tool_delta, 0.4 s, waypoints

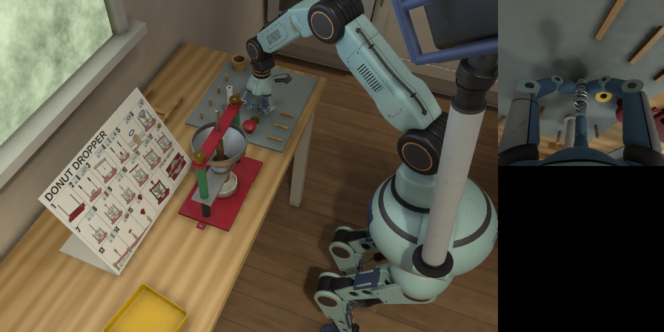R 38 1102 1179, 0 100 -1, -37 -1 -93, 17, tips 0 -17 132, 14 8 132, -14 8 132. Base. Camera 1120, 0 77 64, 100 0 0

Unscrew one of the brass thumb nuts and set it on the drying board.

R500500497500500500516t500492500i507504500m493504501
